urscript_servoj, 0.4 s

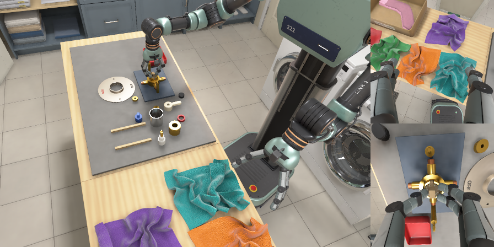R joints 10 41 86 40 -97 15, 459 -482 86, 0 0 -100, 95 -30 0, 17, tips 0 -17 145, 12 19 146, -12 16 146. L joints 24 0 113 0 -102 90, 603 238 279, 58 0 -82, 0 -100 0, 126, tips 0 75 145, 12 -74 147, -12 -74 147. Torso joints 792. Base. Camera 994 346 933, -43 -46 -78, -78 62 7
servoj([0.1779, 0.7073, 1.4961, 0.6988, -1.6912, 0.2555]) # right
rq_move(221) # right
set_thumb([0.000, -0.017, 0.145]) # right
set_index([0.012, 0.019, 0.146]) # right
set_middle([-0.012, 0.016, 0.146]) # right
servoj([0.4191, 0.0051, 1.9739, 0.0040, -1.7731, 1.5726]) # left
rq_move(0) # left
set_thumb([0.000, 0.075, 0.145]) # left
set_index([0.012, -0.074, 0.147]) # left
set_middle([-0.012, -0.074, 0.147]) # left
set_torso([0.792])
set_base([0.000, 0.000, 0.0000])

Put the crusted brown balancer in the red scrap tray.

servoj([0.1780, 0.7065, 1.4953, 0.6975, -1.6902, 0.2547]) # right
rq_move(241) # right
set_thumb([0.000, -0.015, 0.146]) # right
set_index([0.012, 0.013, 0.146]) # right
set_middle([-0.012, 0.009, 0.147]) # right
servoj([0.4195, 0.0045, 1.9729, 0.0031, -1.7727, 1.5721]) # left
set_base([0.000, 0.000, 0.0002])
